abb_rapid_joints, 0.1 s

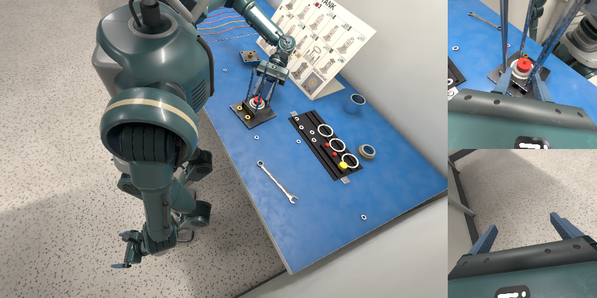R joints 1 24 -114 35 -79 43 -166, -183 -311 478, -82 -1 -57, -1 100 0, 110. L joints 75 64 -94 105 -36 68 -97, 342 152 957, -39 -79 -48, -89 45 -1, 42. Torso joints 407. Base. Camera 165 -491 1568, 6 55 -84, 100 2 9
T_ROB_R: MoveAbsJ [0.9,23.7,-113.8,35.3,-78.6,43.1,-166.5], vmax, fine, tool0;
T_ROB_R: g_MoveTo 110.0;
T_ROB_L: MoveAbsJ [74.6,63.7,-94.1,104.9,-36.4,68.5,-97.2], vmax, fine, tool0;
T_ROB_L: g_MoveTo 41.7;
Set_torso [406.9];
Set_base [0.0,0.0,0.0];

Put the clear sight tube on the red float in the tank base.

T_ROB_L: MoveAbsJ [75.2,64.1,-93.6,104.9,-36.1,69.3,-96.7], vmax, fine, tool0;
